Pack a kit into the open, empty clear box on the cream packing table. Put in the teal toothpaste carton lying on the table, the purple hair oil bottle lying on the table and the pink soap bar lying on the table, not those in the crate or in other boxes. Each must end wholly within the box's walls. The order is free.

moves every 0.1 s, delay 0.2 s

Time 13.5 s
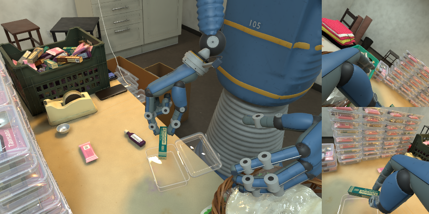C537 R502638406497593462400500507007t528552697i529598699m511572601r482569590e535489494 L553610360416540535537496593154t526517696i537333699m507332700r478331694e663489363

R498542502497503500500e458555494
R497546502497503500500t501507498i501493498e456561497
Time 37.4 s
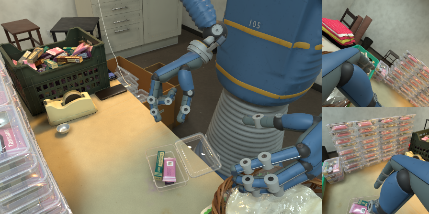C537 R507628411496582442400500507028t527538698i527612700m511570618r482565606e497505515 L553611360416540535537496593154t526517696i537333699m507332700r478331694e663489363

hold
hold
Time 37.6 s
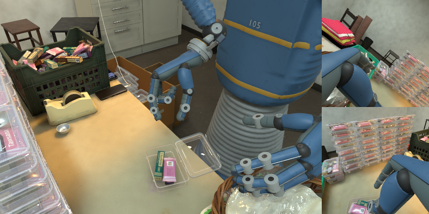C537 R507628412497582443400501507027t527538698i527612700m511570619r482565606e497504515 L553611360416540535537496593154t526517696i537333699m507332700r478331694e663489363

hold
hold
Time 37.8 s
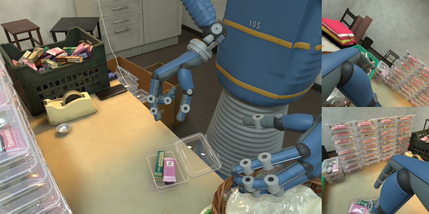C537 R507628412497582443400501507027t527538698i527612700m511570619r482565606e497504515 L553611360416540535537496593154t526517696i537333699m507332700r478331694e663489363

hold
hold
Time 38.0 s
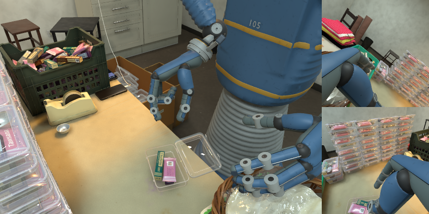C537 R507628412497582443400501507027t527538698i527612700m511570619r482565606e497504515 L553611360416540535537496593154t526517696i537333699m507332700r478331694e663489363

hold
hold
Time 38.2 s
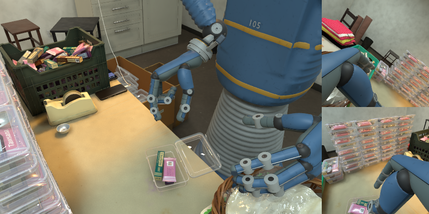C537 R507628412497582443400501507027t527538698i527612700m511570619r482565606e497504515 L553611360416540535537496593154t526517696i537333699m507332700r478331694e663489363

hold
hold
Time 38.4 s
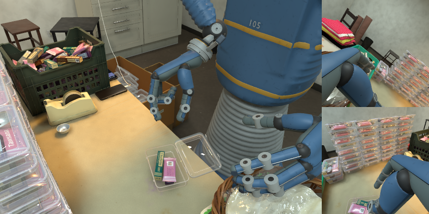C537 R507628412497582443400501507027t527538698i527612700m511570619r482565606e497504515 L553611360416540535537496593154t526517696i537333699m507332700r478331694e663489363

hold
hold
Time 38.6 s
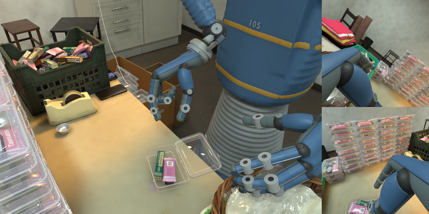C537 R507628412497582443400501507027t527538698i527612700m511570619r482565606e497504515 L553611360416540535537496593154t526517696i537333699m507332700r478331694e663489363

done
